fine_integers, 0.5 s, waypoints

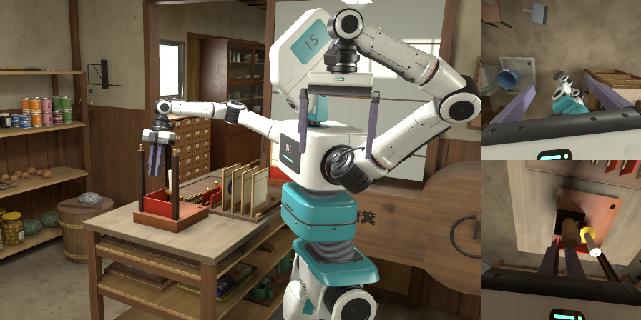R 559 -400 182, 14 18 -97, -77 64 1, 21. L 179 400 431, 0 0 -100, 87 -50 0, 128. Base. Camera 566 1230 604, -21 -95 -22, -98 20 3
55911,-39976,18241,-12472,26577,1481,2075,17918,39988,43100,27186,15675,-30,12800,0,0,0

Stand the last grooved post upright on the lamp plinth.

50205,-35374,24492,-15714,24564,2917,2075,17911,39997,43104,27183,15673,-28,12800,-3,-4,2
